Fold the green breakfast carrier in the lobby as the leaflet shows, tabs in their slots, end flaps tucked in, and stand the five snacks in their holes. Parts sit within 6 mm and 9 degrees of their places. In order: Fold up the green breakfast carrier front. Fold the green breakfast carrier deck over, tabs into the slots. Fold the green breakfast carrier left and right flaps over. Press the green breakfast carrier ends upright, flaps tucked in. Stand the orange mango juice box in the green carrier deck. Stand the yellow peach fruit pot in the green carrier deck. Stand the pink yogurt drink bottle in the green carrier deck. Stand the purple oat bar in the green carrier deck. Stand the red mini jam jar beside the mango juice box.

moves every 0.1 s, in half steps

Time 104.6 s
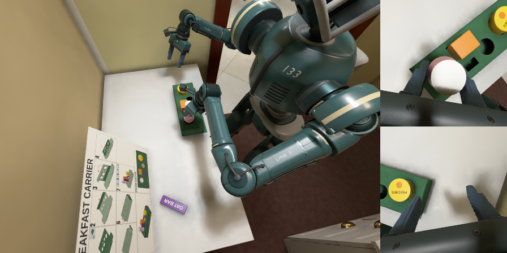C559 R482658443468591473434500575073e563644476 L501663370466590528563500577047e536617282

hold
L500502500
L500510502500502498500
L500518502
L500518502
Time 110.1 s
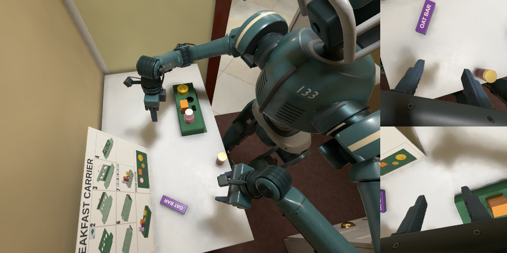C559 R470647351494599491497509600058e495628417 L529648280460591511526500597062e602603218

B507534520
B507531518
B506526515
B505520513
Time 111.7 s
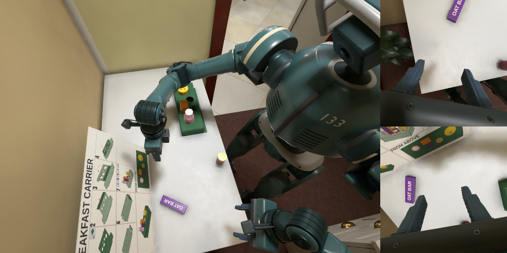C559 R476650312499600492501508600058e492623384 L539648258459591508519500598062e616603202

R508560422501522488500e489478447
R508562423501522488500e497492439
R508564423503522490500e509512432
R507568425501522490500
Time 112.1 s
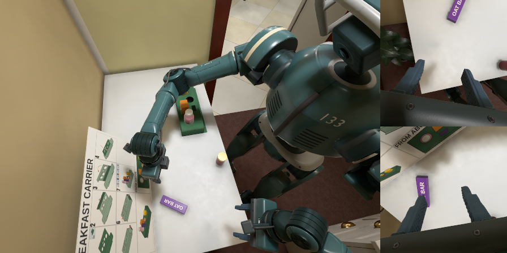C559 R477663296506600494517505598058e491621371 L539648258459591508519500598062e616603202

R509572428501522490500
R509574434501522488500
R509574440503520490500
R505568456502516492500
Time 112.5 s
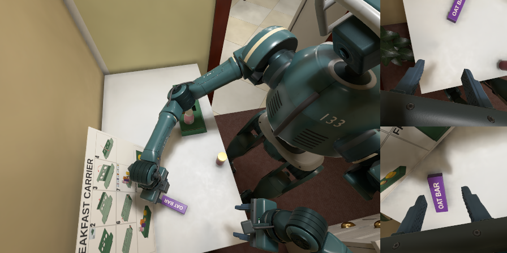C559 R479678283513599494532501595058e496626356 L539648258459591508519500598062e616603202

R504556470500514494500
R502532486499508496500
R502512494
hold
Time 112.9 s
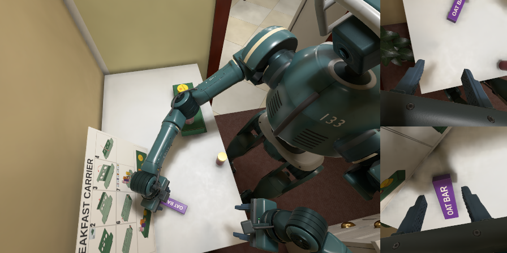C559 R479686279516598494538500592058e499627351 L539648258459591508519500598062e616603202

hold
R506520500
R513540497500502500500
R513552497
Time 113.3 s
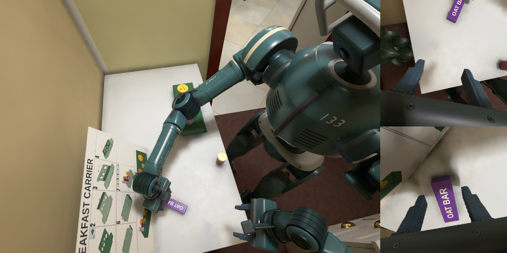C559 R480690278516598493538500592058e500629351 L539648258459591508519500598062e616603202

R507548498
R502532501
hold
hold
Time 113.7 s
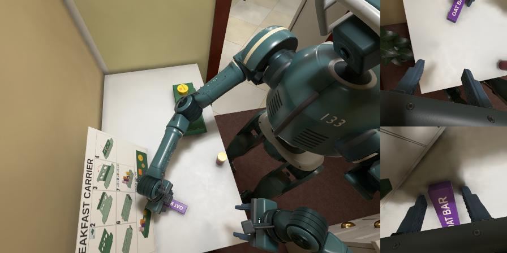C559 R481696278516598494539500592058e502631349 L539648258459591508519500598062e616603202

hold
R500504500500500500466
hold
hold
hold
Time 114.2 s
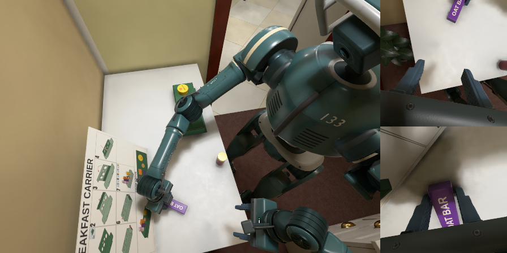C559 R481696278516598494539499592036e502631349 L539648258459591508519500598062e616603202

hold
hold
R501488498
R503456495496498501500
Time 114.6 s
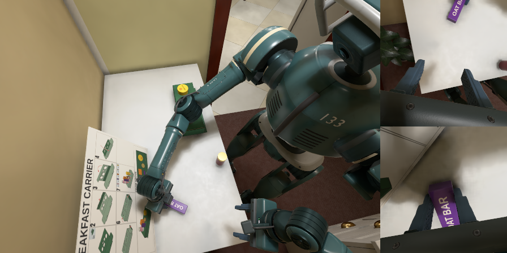C559 R481694278516598494538500592033e502631350 L539648258459591508519500598062e616603202

R510424484490492499500
R522410473482484497500
R533416461474480497500
R534424457469478498500
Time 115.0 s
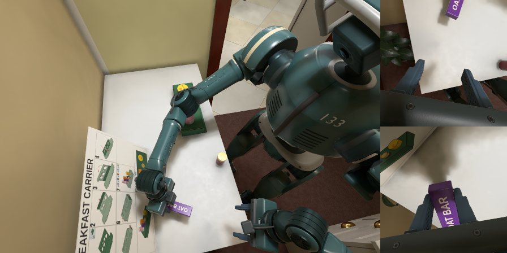C559 R486677272518596481528514595033e498628353 L539648258459591508519500598062e616603202

R530432458469476498500
R525434459467478500500
R520438464466480503500
R515440467465482505500
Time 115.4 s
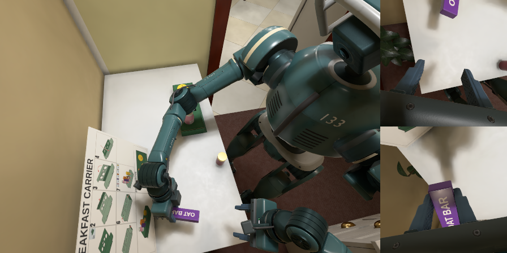C559 R491663263521590462512536592033e497627355 L539648258459591508519500598062e616603202

R508440471465484507500
R502440476465488507500
R498454485471492507500e502512517
R500478494
